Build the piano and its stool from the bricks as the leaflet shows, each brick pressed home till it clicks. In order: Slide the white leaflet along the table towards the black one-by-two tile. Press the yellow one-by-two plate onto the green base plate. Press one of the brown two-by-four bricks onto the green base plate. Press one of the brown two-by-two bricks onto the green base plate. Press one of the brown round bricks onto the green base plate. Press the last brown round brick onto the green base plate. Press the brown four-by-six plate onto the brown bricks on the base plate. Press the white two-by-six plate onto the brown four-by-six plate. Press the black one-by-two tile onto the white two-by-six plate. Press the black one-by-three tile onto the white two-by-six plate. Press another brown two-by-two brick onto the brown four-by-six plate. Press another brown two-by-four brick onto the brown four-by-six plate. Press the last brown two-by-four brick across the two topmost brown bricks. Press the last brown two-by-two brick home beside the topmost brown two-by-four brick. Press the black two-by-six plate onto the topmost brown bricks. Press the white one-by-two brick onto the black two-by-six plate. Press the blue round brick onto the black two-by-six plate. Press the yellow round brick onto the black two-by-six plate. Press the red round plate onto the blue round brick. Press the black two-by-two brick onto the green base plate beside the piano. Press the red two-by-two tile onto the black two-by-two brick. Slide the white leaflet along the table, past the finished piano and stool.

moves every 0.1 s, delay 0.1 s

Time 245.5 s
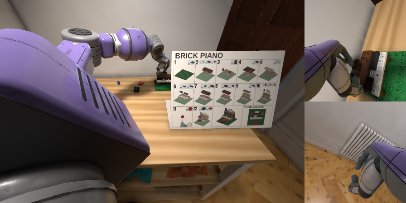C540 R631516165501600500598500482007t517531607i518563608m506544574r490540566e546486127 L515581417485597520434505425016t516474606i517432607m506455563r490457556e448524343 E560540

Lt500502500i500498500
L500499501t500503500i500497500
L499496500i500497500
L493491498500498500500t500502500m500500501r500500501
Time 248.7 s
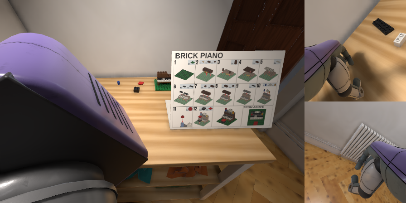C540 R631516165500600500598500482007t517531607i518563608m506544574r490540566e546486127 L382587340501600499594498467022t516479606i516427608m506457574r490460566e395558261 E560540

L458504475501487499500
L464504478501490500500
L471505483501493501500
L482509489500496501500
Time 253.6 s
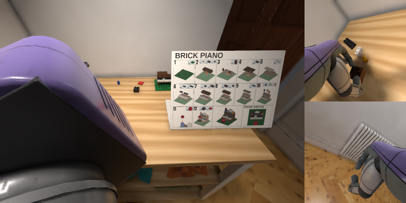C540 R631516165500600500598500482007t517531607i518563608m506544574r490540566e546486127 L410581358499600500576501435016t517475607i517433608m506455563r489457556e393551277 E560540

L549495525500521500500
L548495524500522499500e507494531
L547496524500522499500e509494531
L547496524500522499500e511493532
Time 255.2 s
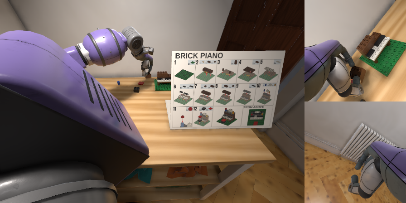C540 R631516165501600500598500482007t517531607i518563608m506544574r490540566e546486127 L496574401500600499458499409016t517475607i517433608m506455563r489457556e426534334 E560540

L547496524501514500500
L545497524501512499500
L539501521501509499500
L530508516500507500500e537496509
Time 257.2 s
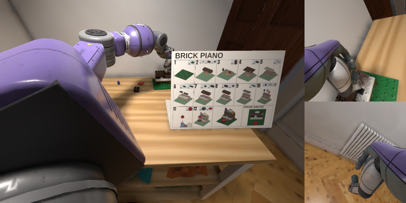C540 R631516165500600500598500482007t517531607i518563608m506544574r490540566e546486127 L526578417500600500434500425000t518465604i519444606m506455564r490457557e458525345 E560540

Lt500497502i500503502
Lt500496500i501504500m500500503
L499499499503501501500t500505500i499493500
L497496496510502502500t499512500i498486500
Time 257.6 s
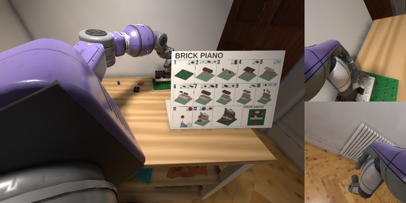C540 R631516165500600500598500482007t517531607i518563608m506544574r490540566e546486127 L526578417500600500434500425000t518462607i519447608m506457574r490459566e458525345 E560540

L496494493517503503500t499515500i498483500
L495495491520504503500
L495498492520505503500
L495500492519504502500
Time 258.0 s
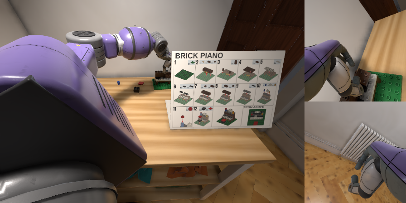C540 R631516165500600500598500482007t517531607i518563608m506544574r490540566e546486127 L524576415497598522431513429017t517476606i517430608m506457574r490459566e449526344 E560540

L496500493516503502500
L497500496509502501500
hold
L499501500
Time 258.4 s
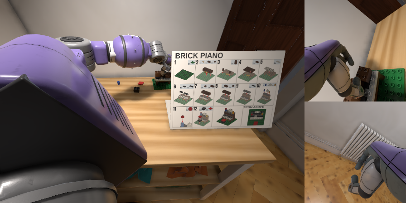C540 R631516165500600500598500482007t517531607i518563608m506544574r490540566e546486127 L523576413496590543427527437019t517477606i517429608m506457574r490459566e441529341 E560540

hold
hold
L504506501
L507511501500501499500
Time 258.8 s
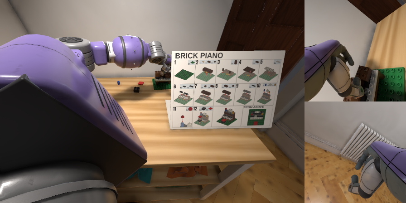C540 R631516165500600500598500482007t517531607i518563608m506544574r490540566e546486127 L522576413496590543427527437019t517477606i517429608m506457574r490459566e441529341 E560540

L505512502
L502510503
hold
L500502500
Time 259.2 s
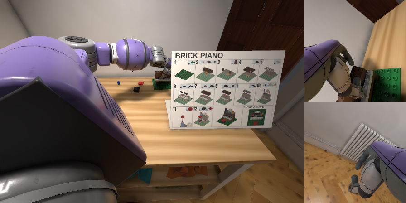C540 R631516165500600500598500482007t517531607i518563608m506544574r490540566e546486127 L524581414497590543427527438019t517477606i517429608m506457574r490459566e443529342 E560540

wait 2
Lt500495500i500505500
hold
Li500505500
Lt500501499i500501499
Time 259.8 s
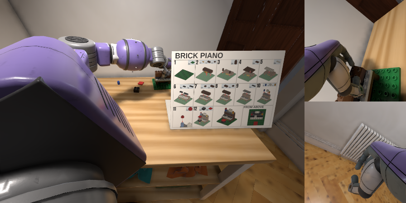C540 R631516165500600500598500482007t517531607i518563608m506544574r490540566e546486127 L524581414497590543427528438015t517475607i517432608m506457574r490459566e443529342 E560540

Lt500499499i500503498m500500499r500500499
Lt501496498i501505498m500500497r500500497
hold
L500499500t500494498i501506498m500500497r500500497
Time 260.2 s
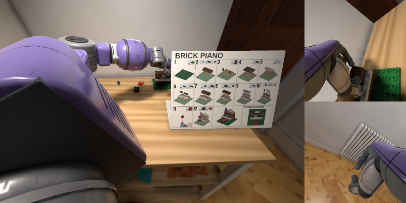C540 R631516165500600500598500482007t517531607i518563608m506544574r490540566e546486127 L524581414497590543427528438015t517475606i517432607m506457573r490459564e443529342 E560540

L501498500501499500500m500500497r500500497
L502497500501498500500m500500497
L502496501498498499500m500500497r500499497
L501494503493497498500
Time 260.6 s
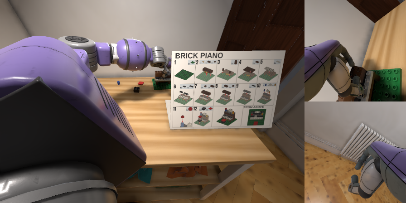C540 R631516165500600500598500482007t517531607i518563608m506544574r490540566e546486127 L525580414497590544428528437015t517475606i517432608m506457569r490459561e444529342 E560540

L501494506489495498500m500500497r500499497
L501494509486495498500
L500495511485496498500m500500497r500499498
L499496512484496498500
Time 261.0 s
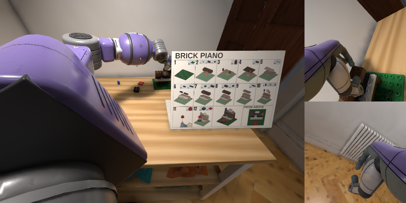C540 R631516165500600500598500482007t517531607i518563608m506544574r490540566e546486127 L525578416497596529433520429015t517475606i517432608m507457566r490458557e448527343 E560540

L499498512484497498500
L500500511486498498500m500499499r500499499
L500501508489499498500
L500501504494500499500
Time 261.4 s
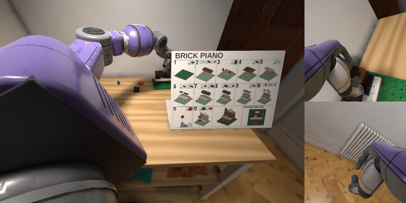C540 R631516165500600500598500482007t517531607i518563608m506544574r490540566e546486127 L525577420499600509436506423015t517475606i517432608m507457564r490457556e458524345 E560540

L500501501498500500500
hold
L500501500
hold
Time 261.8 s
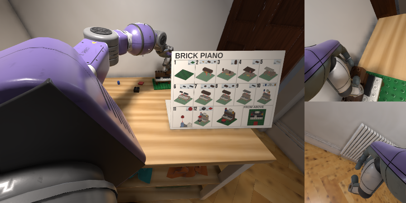C540 R631516165500600500598500482007t517531607i518563608m506544574r490540566e546486127 L525578421500600500437500423015t517475606i517432608m507456563r490456556e462524346 E560540

hold
hold
L499500498499502499500
L498500497498504498500
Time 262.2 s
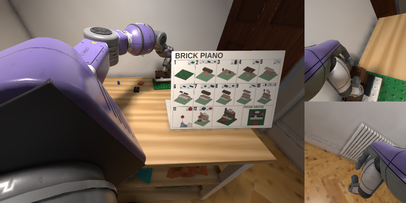C540 R631516165500600500598500482007t517531607i518563608m506544574r490540566e546486127 L525578421500600500436500423015t517475606i517432608m507456563r490456556e462524346 E560540

L498501498
L498501500
hold
hold
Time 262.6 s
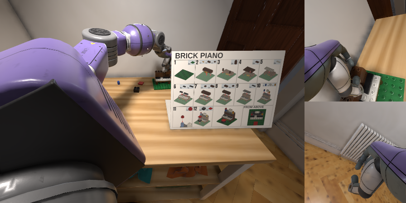C540 R631516165500600500598500482007t517531607i518563608m506544574r490540566e546486127 L524578420501600499434500425015t517475606i517432608m507456563r490456556e460525346 E560540

hold
L500501500
L500502501
L499502501
L499502501500501500500
L499503501
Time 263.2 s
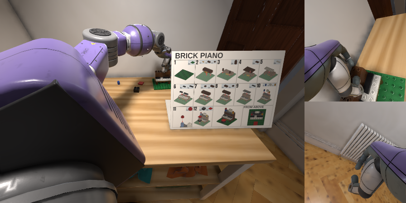C540 R631516165500600500598500482007t517531607i518563608m506544574r490540566e546486127 L524579420501600499434500425015t517475606i517432608m507456563r490456556e461525346 E560540

L500504501
L500505500
L500508500
L500510500
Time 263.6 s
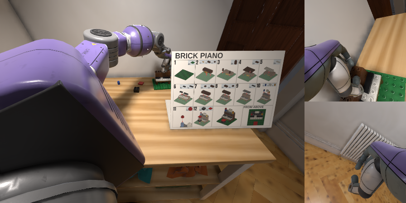C540 R631516165501600500598500482007t517531607i518563608m506544574r490540566e546486127 L524580421502600499433500426015t517474606i517432608m507456563r490456556e461525346 E560540

L499510500
L499511500
L500513500
L500515500
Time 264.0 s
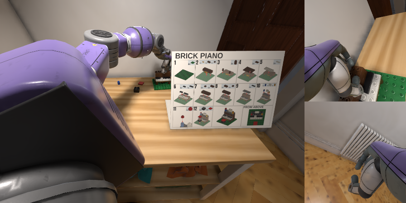C540 R631516165501600500598500482007t517531607i518563608m506544574r490540566e546486128 L524581421502600499433501425016t517474606i517432607m507456563r490456556e461526346 E560540

L500517500
L500517501
L500517501
hold
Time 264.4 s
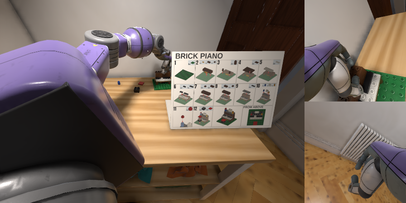C540 R631516165501600500598500482007t517531607i518563608m506544574r490540566e546486128 L524581421503600499433501425016t516474605i517431606m507456563r490456556e462526347 E560540

hold
L500509500t500498500i500504500
L500501500500501500500t500499500i500501500
L500499500t500501500i500499500
L500498500t500502500i500498500
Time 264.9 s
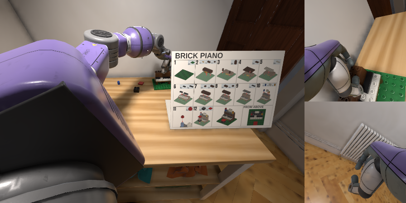C540 R631516165500600500598500482007t517531607i518563608m506544574r490540566e546486127 L524581421502600499433501426016t516474605i517431607m507456563r490456556e461526346 E560540

L500496500t500503501i500497500
L500494500t500504500i500497500m500501504r500502503
L500492500t500503501m500500506r500501505
L499492500500499500500i499498501m500500506r500501505
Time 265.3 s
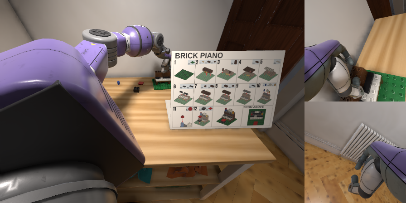C540 R631516165500600500598500482007t517531607i518563608m506544574r490540566e546486127 L524579420503600499433501426020t516477606i517428607m507456564r490457556e460525346 E560540

L495495501500497501500m500500506r500501506
L489497501499493501500t500501500m500500505
L477492497499485501500r500501504e476500497
L464486493500477501500e462503493
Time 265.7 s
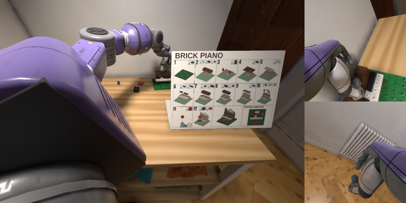C540 R631516165500600500598500482007t517531607i518563608m506544574r490540566e546486127 L521577421502600499437500422023t516479606i516427608m507456572r490459564e458524345 E560540

L457487492500474500500
L456493493500473500500
L456499494500472501500
L454502494499471501500
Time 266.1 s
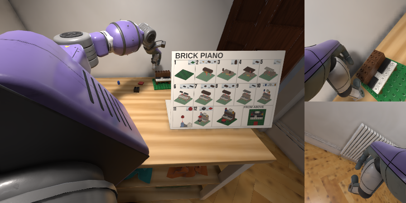C540 R631516165500600500598500482007t517531607i518563608m506544574r490540566e546486127 L504572418502600500469500405024t516480606i516427608m506456574r490459566e442527342 E560540

L453505495499472500500
L454507497499473500500
L453509498499472501500
L453509498499472501500
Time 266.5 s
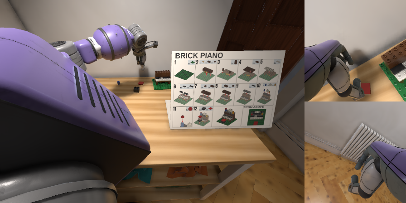C540 R631516165500600500598500482007t517531607i518563608m506544574r490540566e546486127 L484574416502600500512500401024t516480606i516427608m506456574r490459566e432532337 E560540

L452509498500472500500m500500501
L451510499500472500500
L451509499499473500500e491501495
L451508498499472500500e494500496
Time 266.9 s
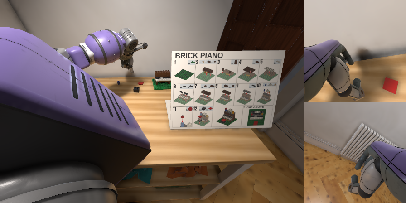C540 R631516165500600500598500482007t517531607i518563608m506544574r490540566e546486127 L463577415503600501552499415024t516480606i516427608m506456574r490459566e427536334 E560540

L453508497500472501500
L454507497500473500500
L454505495499472500500
L457503493499472501500
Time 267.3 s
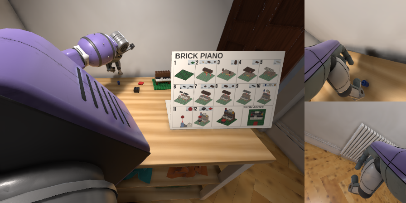C540 R631516165500600500598500482007t517531607i518563608m506544574r490540566e546486127 L441581414503600501583498444024t516480606i516427608m506456575r490459566e424537333 E560540

L459501490499472501500
L462500488499473501500
L465499485499473502500
L470498485499475502500
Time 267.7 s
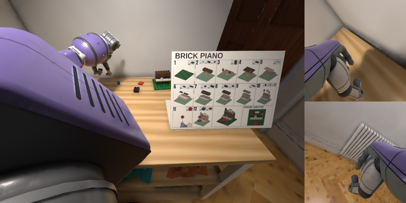C540 R631516165500600500598500482007t517531607i518563608m506544574r490540566e546486127 L423582410503600501599498483024t516480606i516427608m506456575r490459566e425537333 E560540

L476497486499480502500
L483497489499485501500
L491499493500491501500
L498500498
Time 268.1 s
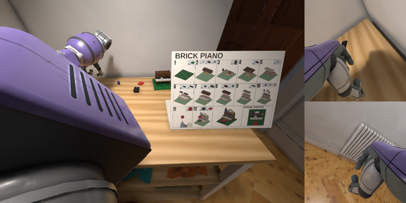C540 R631516165500600500598500482007t517531607i518563608m506544574r490540566e546486127 L413581404500600500599500512024t516480606i516427608m506456575r490459566e425537333 E560540

L500500500
hold
B500500501
B500500510
B501500527
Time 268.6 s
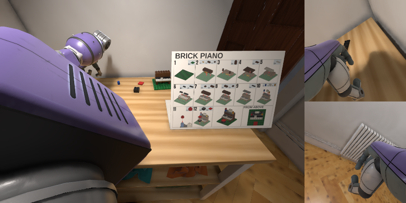C540 R631516165500600500598500482007t517531607i518563608m506544574r490540566e546486127 L412581403500600500599500517024t516480606i516427608m506456575r490459566e425537333 E560540

B502500544
B502500556
B502500559
B501500554
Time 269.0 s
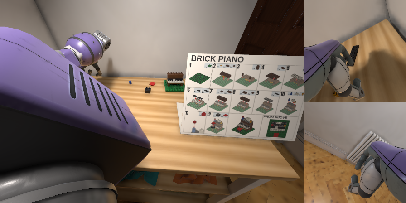C540 R631516165500600500598500482007t517531607i518563608m506544574r490540566e546486127 L412581403500600500599500517024t516480606i516427608m506456575r490459566e425537333 E560540

B501499543
B501499524
hold
hold
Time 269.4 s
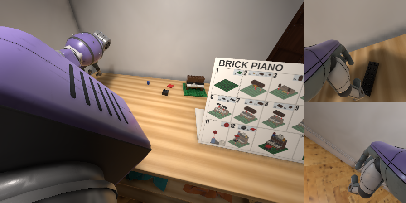C540 R631516165500600500598500482007t517531607i518563608m506544574r490540566e547486127 L412581403500600500599500517024t516480606i516427608m506456575r490459566e425537333 E560540

hold
hold
hold
L500511499t500499500i500502500
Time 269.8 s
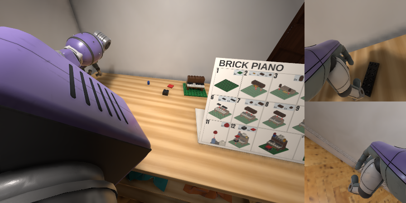C540 R631516165500600500598500482007t517531607i518563608m506544574r490540566e546486127 L412581403500600500599500517024t516480606i516427608m506456575r490459566e425537333 E560540

L500522499
L500523499t500496500i500504499m500500498r500500499
L500518500500499499500t500499500i500501500m500501500r501500500
L500510500t500497499i500503499m500500499r500500499
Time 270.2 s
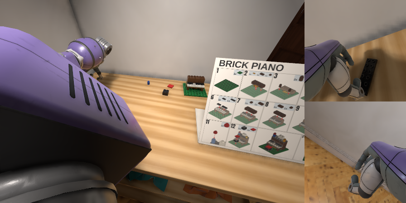C540 R631516165500600500598500482007t517531607i518563608m506544574r490540566e546486127 L412588403500600500599500517021t516479606i517429607m506456574r490459565e425538333 E560540

L500504500500500500500t501500500i500499500m500500501r500500501
hold
Lt500501501i500498501
hold
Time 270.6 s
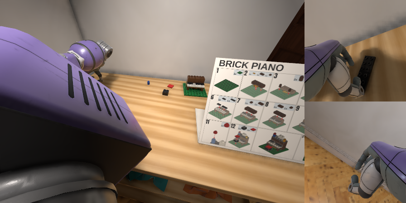C540 R631516165500600500598500482007t517531607i518563608m506544574r490540566e546486127 L412591403500600500598500517019t517477606i517429607m506456574r490459566e425538333 E560540

hold
L498507505
L496513509
L497514508
L498511504
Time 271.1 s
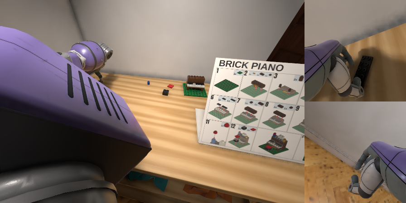C540 R631516165500600500598500482007t517531607i518563608m506544574r490540566e546486127 L411594405500600500598500517020t517477607i517428608m506456574r490459566e428537335 E560540

L499506502
hold
L500500500
hold
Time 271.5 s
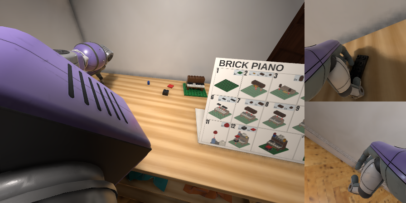C540 R631516165500600500598500482007t517531607i518563608m506544574r490540566e546486127 L410597406500600500598500517020t517477607i517428608m506456574r490459566e430536336 E560540

Lt500497500i500503500
Lt500495500i500505500
Li500505500
Li501505500
Lt500501499i500502499
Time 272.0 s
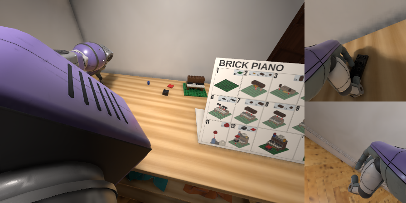C540 R631516165500600500598500482007t517531607i518563608m506544574r490540566e546486127 L410597406500600500598500517015t517474607i517432608m506456574r490459566e430536336 E560540

Lt500498498i501504498m500500498r500500498
L500500500t501496498i501505498m500500497r500500497
L500498500i501504498m500500497r500500497
L501494500t501494498i501506498m500500497r500500497
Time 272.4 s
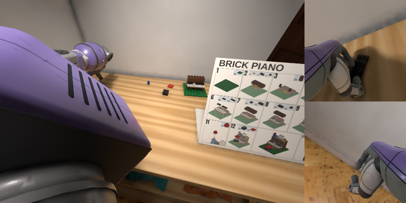C540 R631516165500600500598500482007t517531607i518563608m506544574r490540566e546486127 L410597406500600500598500517015t517475606i517433608m507456573r490459565e430536336 E560540

L508487499499502500500t500494498m500500497r500500497
L517480497499505501500m500500497r500500497
L532480497500510501500
L545485498500516500500m500500497r500499497
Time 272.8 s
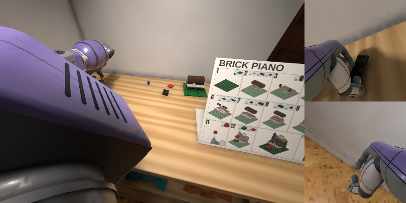C540 R631516165500600500598500482007t517531607i518563608m506544574r490540566e546486127 L414591405499600499599501514015t517475607i517433608m507456569r490459560e428537335 E560540

L553488499500521500500
L554491499499523500500m500500497r500499497
L556492499499526499500
L554492499499527499500m500499497r500499499
